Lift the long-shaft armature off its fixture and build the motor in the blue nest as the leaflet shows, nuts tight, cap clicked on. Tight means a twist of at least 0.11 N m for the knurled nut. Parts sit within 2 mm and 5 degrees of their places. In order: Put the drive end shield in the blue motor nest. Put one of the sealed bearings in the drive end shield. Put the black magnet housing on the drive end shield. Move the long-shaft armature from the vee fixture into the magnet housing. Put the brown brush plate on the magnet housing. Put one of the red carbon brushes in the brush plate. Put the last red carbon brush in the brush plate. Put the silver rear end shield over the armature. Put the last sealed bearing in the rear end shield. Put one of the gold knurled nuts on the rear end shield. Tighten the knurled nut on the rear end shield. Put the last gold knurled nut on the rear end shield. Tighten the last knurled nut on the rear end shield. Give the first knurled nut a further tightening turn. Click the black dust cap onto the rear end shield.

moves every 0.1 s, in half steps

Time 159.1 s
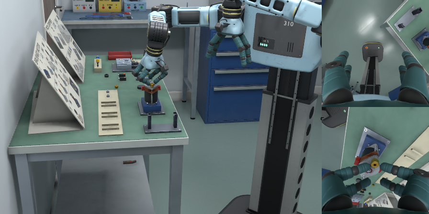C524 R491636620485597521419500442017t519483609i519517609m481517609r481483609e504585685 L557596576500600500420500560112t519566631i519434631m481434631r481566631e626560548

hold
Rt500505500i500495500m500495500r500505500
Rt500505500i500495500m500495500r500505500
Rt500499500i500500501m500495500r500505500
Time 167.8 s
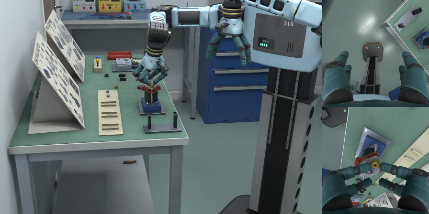C524 R491637620485597521419500441011t519487609i519514609m481513609r481486609e504585685 L557596576500600500420500560112t519566631i519434631m481434631r481566631e626560548

Rt500499500i500495500m500495500r500505500
Rt500499500i500501500m500495500r500505500
Rm500495500r500505500
Ri500501499m500495500r500505500
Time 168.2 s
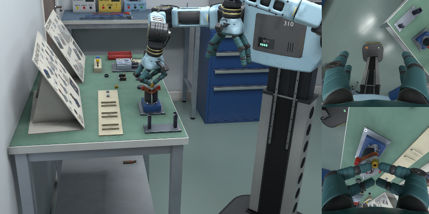C524 R491637620485597521419500441011t519486609i519513609m481508609r481492609e504585685 L557596576500600500420500560112t519566631i519434631m481434631r481566631e626560548

Rt500502498i500496498m500498498r500502498
Rt500503498i500494497m500498497r500503497
R503502501t500503498m500497497
R504504500500504500500
R506506504500522500500i500497499
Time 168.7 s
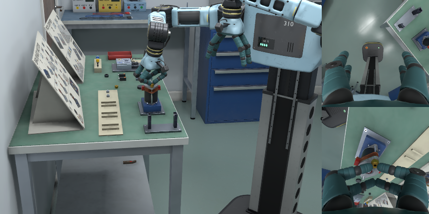C524 R491637620485597521418500442006t519488608i519511608m481506608r481493608e504585685 L557596576500600500420500560112t519566631i519434631m481434631r481566631e626560548

R509506507500544500500t500502500
R515506509500578500500e498500490
R521506509502606499500e498502484
R524506505502626499500e498500490
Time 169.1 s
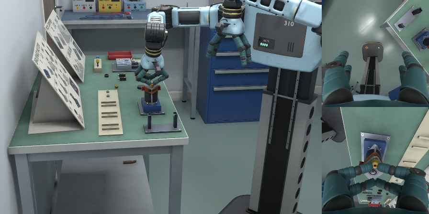C524 R493637621495597525402500480006t519488608i519511607m481506608r481493608e503585684 L558596576500600500420500560112t519566631i519434631m481434631r481566631e626560548

R527506502502636499500
R527506497503640501500
R526506494502640499500
R524506490502640499500
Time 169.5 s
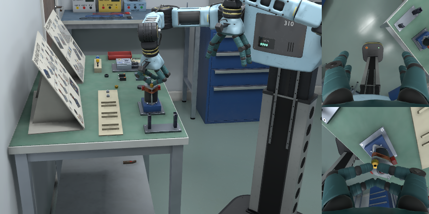C524 R497637620513597521414500550006t519488608i519511607m481506608r481493608e503586683 L558596576500600500420500560112t519566631i519434631m481434631r481566631e626560548

R520506485502642499500
R518506482503642497500
R515506479501642497500
R511506478501642497500
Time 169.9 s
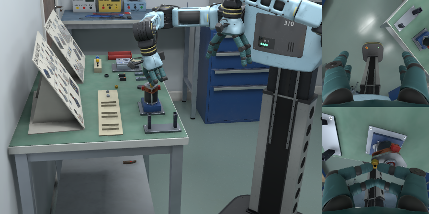C524 R499637617524597507471500596006t519488608i519511607m481506608r481493608e504586687 L558596576500600500420500560112t519566631i519434631m481434631r481566631e626560548

R505506476501642497500
R499506477501642497500
R497506477498640496500
R492506480498640496500
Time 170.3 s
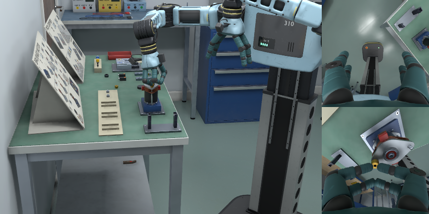C524 R499637613522597489544500590006t519488608i519511607m481506608r481493608e506585692 L558596576500600500420500560112t519566631i519434631m481434631r481566631e626560548

R488506481498640496500
R485506485499642498500
R482506488499642498500
R479506491497642499500
